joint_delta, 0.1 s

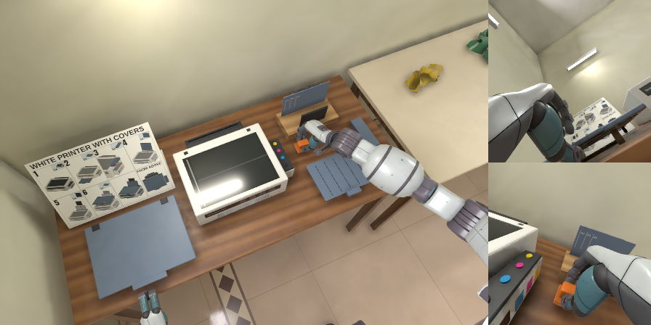R joints 35 34 -35 88 21 -49 48, 777 -224 53, 18 23 -96, 98 -16 14, 22, tips 22 35 153, 30 78 154, 6 78 154. L joints -13 25 14 86 6 45 25, 508 518 74, 96 -5 -27, -27 1 -96, 16, tips 21 -9 153, 29 -44 130, 7 -47 128. Torso joints 555. Base. Camera 241 284 1251, 42 -19 -89, -44 -90 -1

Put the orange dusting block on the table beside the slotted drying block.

R496497493482490523504485t504532489i499480493m501491497 L500500500499500501500501t500500500i500500500m500500500 B500500500
